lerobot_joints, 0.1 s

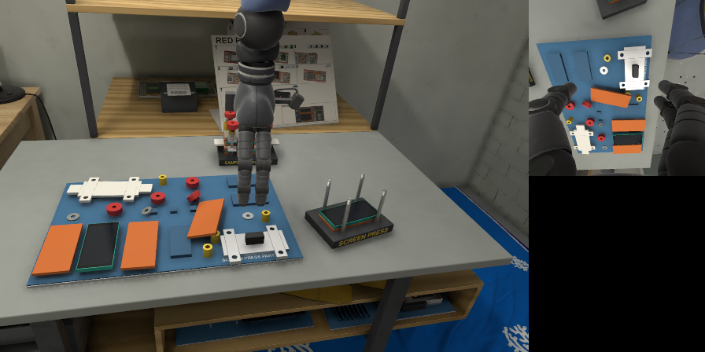R joints 118 26 -118 117 -66 15 29, 670 -77 150, 0 0 -100, -85 52 0, 137, tips 0 -80 177, 15 79 178, -15 79 179. Torso joints 636. Base. Camera 170 295 522, 66 -54 -52, -60 -80 7
{"j1.pos": 117.8, "j2.pos": 26.4, "j3.pos": -118.3, "j4.pos": 116.5, "j5.pos": -65.7, "j6.pos": 15.0, "j7.pos": 28.8, "grip.pos": 90, "thumb_x.pos": 0.0, "thumb_y.pos": -80.1, "thumb_z.pos": 176.5, "index_x.pos": 15.2, "index_y.pos": 79.3, "index_z.pos": 177.7, "middle_x.pos": -15.2, "middle_y.pos": 79.0, "middle_z.pos": 178.5, "t1.pos": 636.5, "forward.pos": 0.0, "left.pos": 0.0, "turn_left.pos": 0.0}

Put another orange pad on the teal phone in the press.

{"j1.pos": 117.6, "j2.pos": 25.9, "j3.pos": -119.5, "j4.pos": 115.8, "j5.pos": -63.3, "j6.pos": 14.4, "j7.pos": 7.2, "grip.pos": 90, "thumb_x.pos": 0.0, "thumb_y.pos": -80.1, "thumb_z.pos": 176.5, "index_x.pos": 15.2, "index_y.pos": 79.9, "index_z.pos": 178.5, "middle_x.pos": -15.2, "middle_y.pos": 79.4, "middle_z.pos": 178.5, "t1.pos": 635.8, "forward.pos": 0.0, "left.pos": 0.0, "turn_left.pos": 0.0}
